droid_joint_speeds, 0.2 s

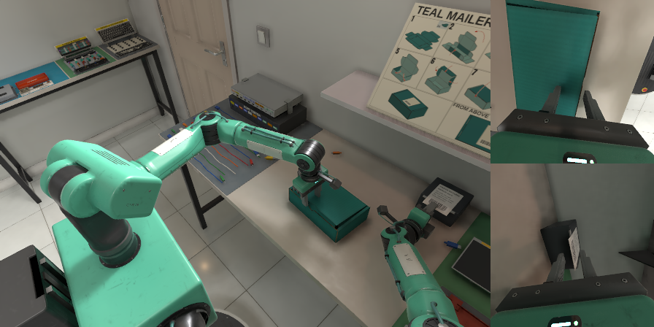R joints 91 36 -120 80 -13 -42 32, 867 -252 77, 98 5 -17, 17 1 99, 30. L joints 87 20 -85 91 82 -91 -20, 614 18 92, 10 -1 -100, -99 3 -10, 46. Torso joints 590. Base. Camera 116 -423 895, 37 62 -69, 80 -59 -10

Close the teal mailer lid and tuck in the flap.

[-0.02, -0.07, 0.02, -0.16, 0.01, 0.09, 0.01, 0.72, -0.03, -0.07, -0.06, -0.25, 0.31, -0.04, -0.17, 0.59, -0.004, 0.000, 0.000, 0.00]
